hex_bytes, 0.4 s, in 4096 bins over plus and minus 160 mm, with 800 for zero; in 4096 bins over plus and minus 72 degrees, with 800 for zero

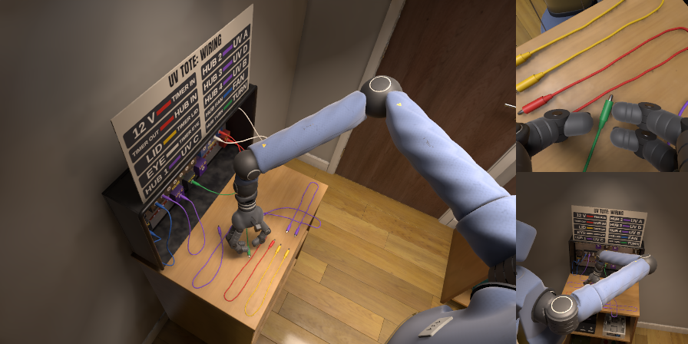R 46 1107 513, 10 93 -36, -92 -5 -39, 19, tips 0 -21 159, 15 20 160, -15 20 160. Base. Camera 1132, 5 79 61, 100 -7 0

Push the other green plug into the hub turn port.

7DD80B84480C7F77F5E818008247EB8007E67FB8007DE7F7800800800
